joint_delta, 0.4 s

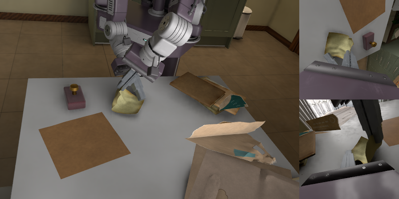R joints -41 49 121 155 47 5, 400 211 17, 39 74 -55, 89 -47 0, 0. L joints 16 37 95 34 60 -16, 463 171 78, 3 -49 -87, 32 -82 47, 2. Torso joints 511. Camera 1051 522 559, -73 -31 -61, -49 86 16

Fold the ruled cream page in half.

R499502497499493502500 L605551572678515205499
